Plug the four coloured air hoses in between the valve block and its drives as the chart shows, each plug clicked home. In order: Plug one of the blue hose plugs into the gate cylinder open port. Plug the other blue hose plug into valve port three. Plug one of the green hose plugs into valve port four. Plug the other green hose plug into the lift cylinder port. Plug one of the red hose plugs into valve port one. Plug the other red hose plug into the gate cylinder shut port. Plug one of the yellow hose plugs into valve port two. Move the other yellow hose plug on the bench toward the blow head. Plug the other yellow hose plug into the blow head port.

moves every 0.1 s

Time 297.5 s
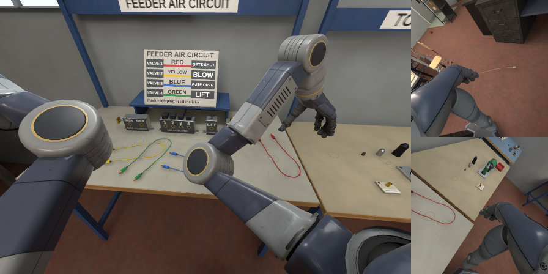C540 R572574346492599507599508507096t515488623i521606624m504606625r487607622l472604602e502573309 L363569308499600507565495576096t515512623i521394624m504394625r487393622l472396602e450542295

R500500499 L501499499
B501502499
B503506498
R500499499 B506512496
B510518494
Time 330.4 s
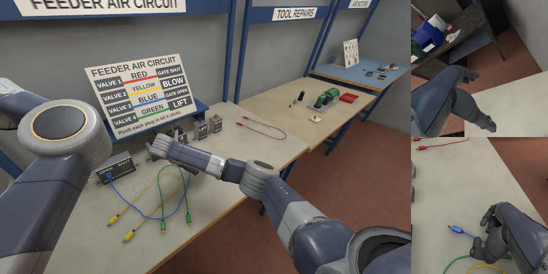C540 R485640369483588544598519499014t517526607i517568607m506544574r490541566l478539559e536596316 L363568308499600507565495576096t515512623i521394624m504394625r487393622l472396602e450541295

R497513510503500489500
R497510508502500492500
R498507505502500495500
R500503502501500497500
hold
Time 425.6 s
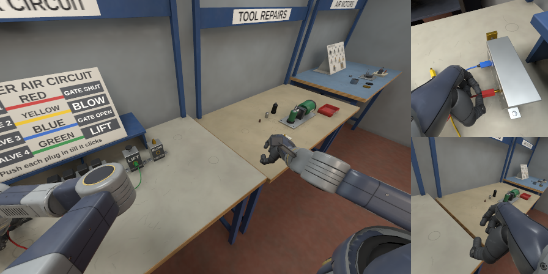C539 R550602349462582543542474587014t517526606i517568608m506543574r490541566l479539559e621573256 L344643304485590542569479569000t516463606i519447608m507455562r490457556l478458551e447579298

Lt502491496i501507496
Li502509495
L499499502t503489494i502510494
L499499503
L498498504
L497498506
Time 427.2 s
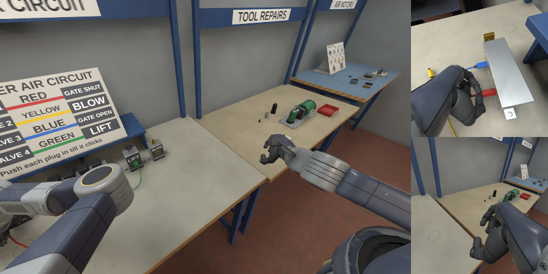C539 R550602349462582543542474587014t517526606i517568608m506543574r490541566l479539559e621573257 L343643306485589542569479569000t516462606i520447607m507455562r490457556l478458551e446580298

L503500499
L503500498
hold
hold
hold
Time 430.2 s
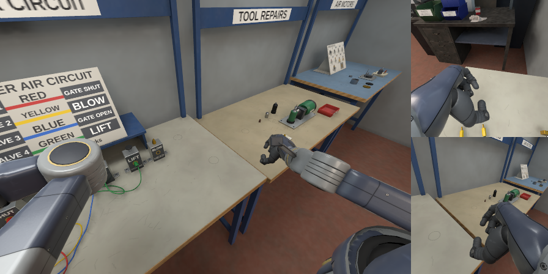C539 R550602349462582543542474587014t517526606i517568608m506543574r490541566l479539559e622573256 L334592251454587518536500593015t517474606i517432607m507456574r490459566l479461559e437563299

hold
L500500499
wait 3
L499500498
L499501498
hold
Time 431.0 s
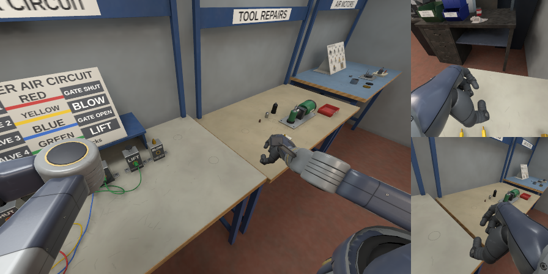C539 R550602349462582543542474587014t517526606i517568608m506543574r490541566l479539559e622573256 L334592250453587518536500593015t517474606i517432607m507456574r490459566l479461559e437563299

L500500499
hold
hold
B499503502
B498511508
B496523518
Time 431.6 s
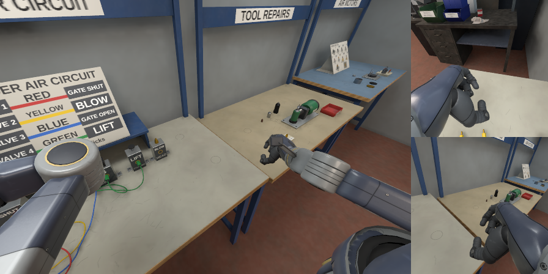C540 R550602349461582543542474587014t517526606i517568608m506543574r490541566l479539559e621573255 L333591250453586518536500593015t517474606i517432607m507456574r490459566l479461559e437563299

B493535527
B491545535
B489553540
B487558545
B486561548
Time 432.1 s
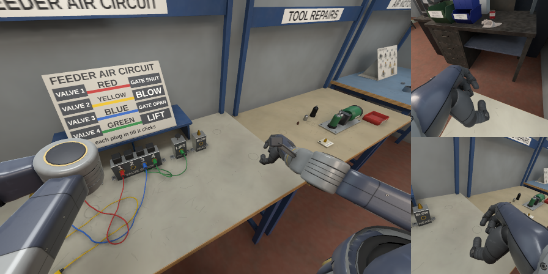C540 R550602348462582543542474587014t517526606i517568608m506543574r490541566l479539559e626573254 L334592250454587518536500593015t517474606i517432607m507456574r490459566l479461559e441563301

B486562549
B486561547
B487557544
B489551540
B492542533
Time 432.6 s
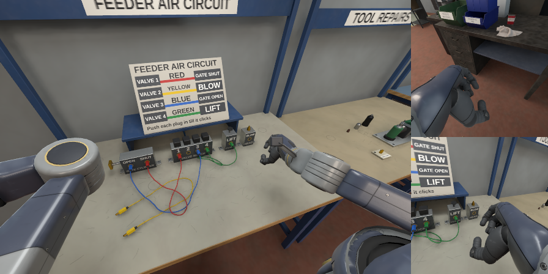C539 R551602349462582543542474587014t517526606i517568608m506543574r490541566l479539559e626573255 L334592251454587518536500593015t517474606i517432607m507456574r490459566l479461559e442563301

B494532525
B496521516
B498509507
hold
hold
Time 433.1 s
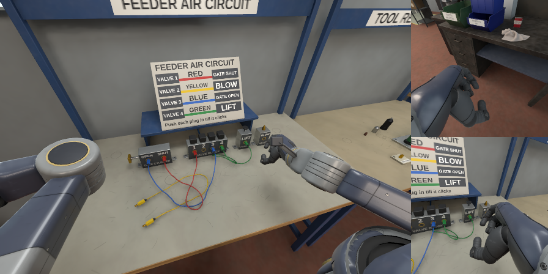C539 R551602349462582543542474587014t517526606i517568608m506543574r490541566l479539559e622573256 L334592251454587518536500593015t517474606i517432607m507456574r490459566l479461559e438563299

hold
R498498498500500500500
hold
hold
hold
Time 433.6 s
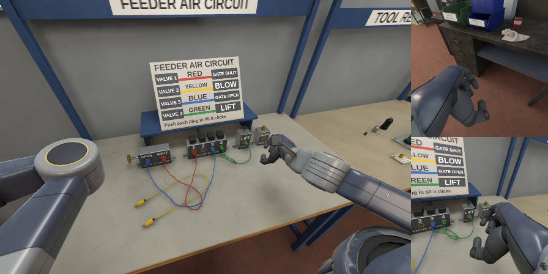C539 R551602349462582543542474587014t517526606i517568608m506543574r490541566l479539559e622573256 L334592251454587518536500593015t517474606i517432607m507456574r490459566l479461559e437563299

hold
hold
R491502496499497500500
R480505492498494500500
R470509489497490499500e498498518
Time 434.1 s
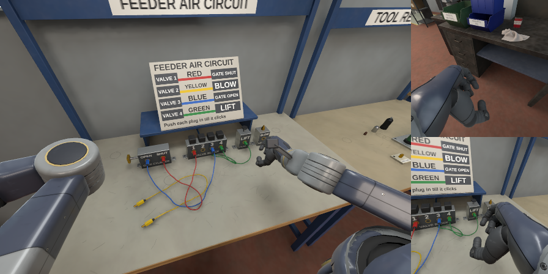C539 R545604347459583539537476590014t517526606i517568608m506543574r490541566l479539559e621573258 L334592251453587518536500593015t517474606i517432607m507456574r490459566l479461559e437563299

R463511487496487499500e495497525
R457512486495486499500e494499532
R454514484495485498500e490500538
R453515484495484498500e487499540
R452514484495484498500
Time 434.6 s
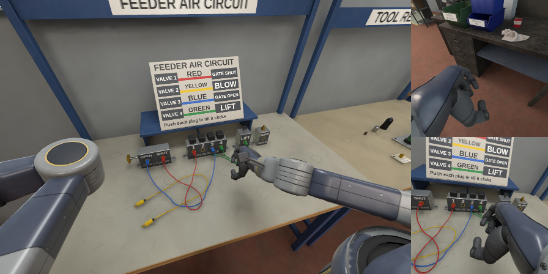C539 R520612339454587518509484598014t517526606i517568608m506543574r490541566l479539559e617572275 L334592251453587518536500593015t517474606i517432607m507456574r490459566l479461559e437563299

R452514484495484497500
R452514483495484497500e474501545
R452514483495484497500e470499544
R452514484496483497500e465498542
R452514484496483496500
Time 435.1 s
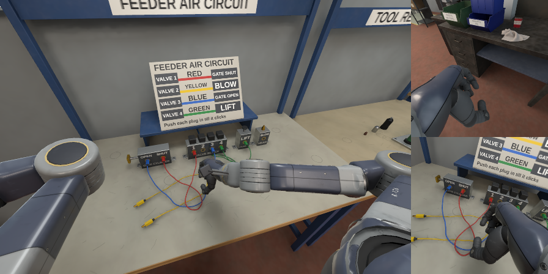C540 R494620329457590496477494597014t517526606i517568608m506543574r490541566l479539559e603573300 L334592250454587518536500593015t517474606i517432607m507456574r490459566l479461559e437563299

R452514484497484496500
R454517484497485496500e457504532
R456522484497485496500e457505527
R460528486498486497500e459508521
R464531488498488497500
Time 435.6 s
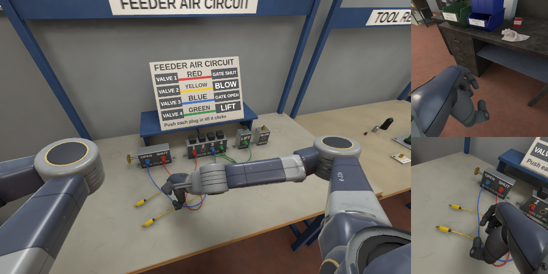C540 R470633321468593480451502587014t517526606i517568608m506543574r490541566l479539559e580575316 L334592250454587518536500593015t517474606i517432607m507456574r490459566l479461559e437563298

R472530490499491498500
R480527492499493498500
R486522494500495499500
R490516496500496499500e487507502
R496508498e493500502
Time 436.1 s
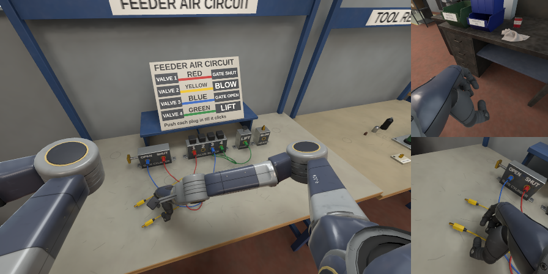C540 R461645318474593475441505581014t517526606i517568608m506543574r490541566l479539559e567582320 L334592250454587518536500593015t517474606i517432607m507456574r490459566l479461559e437563298

hold
R501500499
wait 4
R502499500
hold
hold
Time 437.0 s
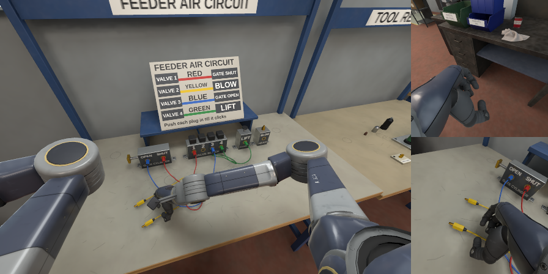C540 R461645318474593475442505581014t517526606i517568608m506543574r490541566l479539559e567582320 L334592250454587518536500593015t517474606i517432607m507456574r490459566l479461559e437563298

hold
R496501497
R491502494500501500500
R487506492
R486511492
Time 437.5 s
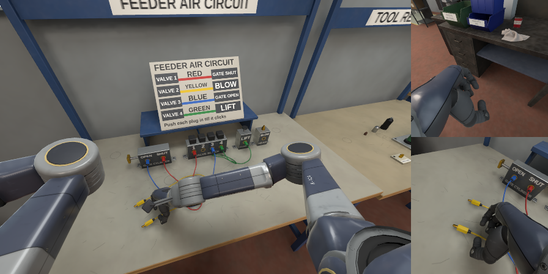C540 R457647316474593475442505582014t517526606i517568608m506543574r490541566l479539559e563584320 L334592250454587518536500593015t517474606i517432607m507456574r490459566l479461559e437563298

R489514493
R494514495
R498511497500501501500e496507498
R500508498
R501504499
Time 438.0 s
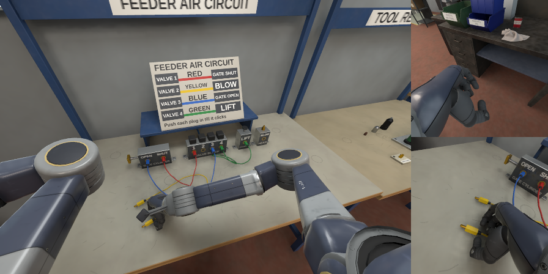C540 R454653315473593476443505582014t517526606i518567607m506543574r490541566l479539559e559589319 L334592250454587518536500593015t517474606i517432607m507456574r490459566l479461559e437563298

R501503498
hold
Ri499500502
Rt500503500i499497502
Rt500504500i500497501
Rt500504500i500496501
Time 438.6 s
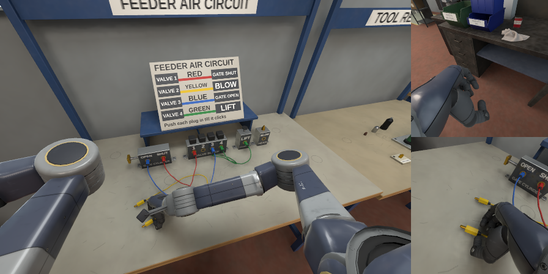C540 R453653315472593476443504582010t517529606i518566607m506543574r490541566l479539559e559589319 L334592250454587518536500593015t517474606i517432607m507456574r490459566l479461559e437563299

Rt500503500i500496501
Rt500502500i500496501
Rt500502500i500496501
Rt500502500i500496501
Rt500503500i500496501
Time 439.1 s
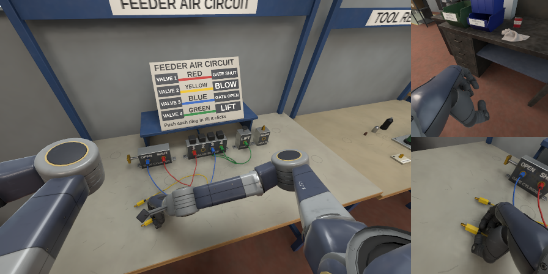C540 R453653315473593476443504582003t517533606i518560607m506543574r490541566l479539559e559589319 L334592250454587518536500593015t517474606i517432607m507456574r490459566l479461559e437563299

Ri500496501
Rt500503500i500496501
Ri500496501
Rt500503500i500496501
Ri500496501
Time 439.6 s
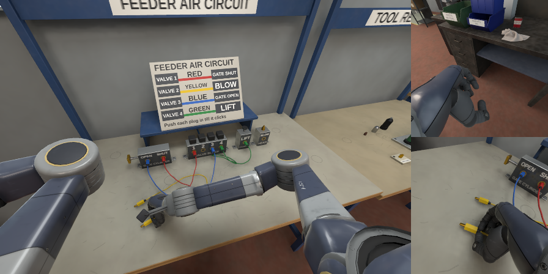C539 R453653315473593476443504582000t517536606i519555607m506543574r490541566l479539559e559589319 L334592250454587518536500593015t517474606i517432607m507456574r490459566l479461559e437563299

Rt500500499i500499499
Rt501505497i501495497m500500498r500500498l500501498
Rt501509495i502491495m500500497r500500497l500500497
Rt501510495m500500497l501500497
Rt501509496m500500497r500500497l501501497
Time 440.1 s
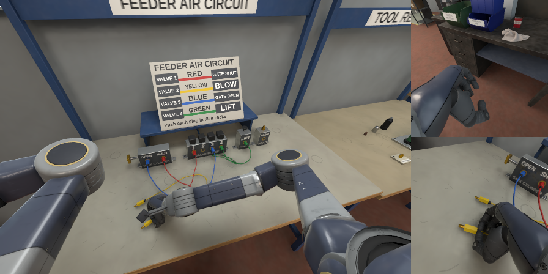C539 R454653315473593476443505582000t518538605i520553606m506543571r490541563l479539556e559589319 L334592250454587518536500593015t517474606i517432607m507456574r490459566l479461559e437563299

Rm500500497r500500497l501501498
Rm500500497r500500497l500500498
Ri500492496m500500497r500500497l500500498
R501501499
R502496500m500500497r499501497l500501498
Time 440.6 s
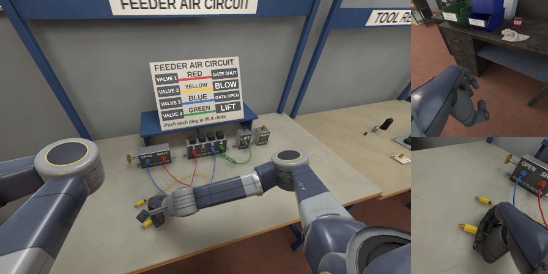C539 R454653315473593476443505582000t517538605i519553606m506543567r490541559l479540553e559589319 L334592250454587518536500593015t517474606i517432607m507456574r490459566l479461559e437563299

R503489501
R503477502t501508496i501493496m500501497
R505468503t501505498i501495498r500501499l500501499e504477506
R509459508500504500500t501504499i501496499e507471506
R512456512500508499500m500501499r500501499
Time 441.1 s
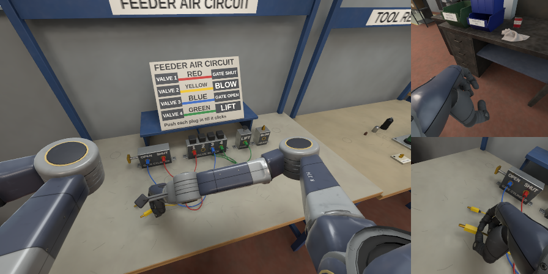C540 R457637318472593477447505584000t517537606i519553608m506544563r490542557l478542551e562580321 L334592250454587518536500593015t517474606i517432607m507456574r490459566l479461559e437563298

R515468514499513499500t501505498i501495498r500501499
R517485515499517499500t501507497i501494497
R518496516499518500500t501508496i501493496e507500498
R517500515499518500500t500505497i500495497
R517501515500519499500
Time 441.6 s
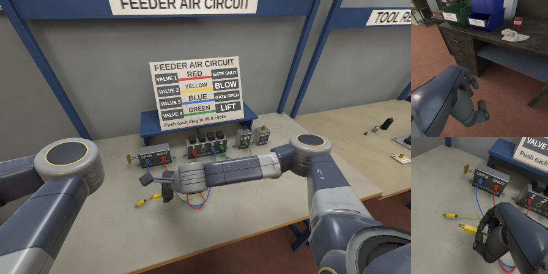C540 R465631327467593485476507597000t517537606i519553608m506545562r490543556l478542551e567577321 L334592250454587518536500593015t517474606i517432607m507456574r490459566l479461559e437563298

R517501515499519499500
R516502515499519500500t501505498e501503499
R516502515499519500500
R517502514499518499500
R517502515499518499500
